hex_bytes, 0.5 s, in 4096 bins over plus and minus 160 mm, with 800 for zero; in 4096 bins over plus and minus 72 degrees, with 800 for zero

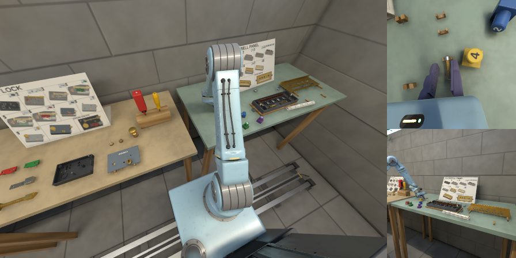R 214 594 642, 65 71 27, 37 0 -93, 24. Base. Camera 613, 0 79 61, 100 0 0

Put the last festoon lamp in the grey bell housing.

7FD7F8802800800800FED800800800
